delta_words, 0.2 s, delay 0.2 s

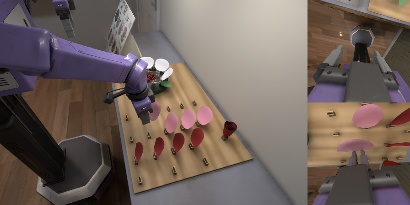R -37 470 390, 11 99 5, 37 0 -93, 13. L -360 299 748, 0 100 0, 30 0 -95, 94. Base. Camera 557, -1 71 71, 100 1 0

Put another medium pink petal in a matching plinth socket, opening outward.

R right 5 up 39 away 103 ccw 22 close 3 L away 1 B500500500
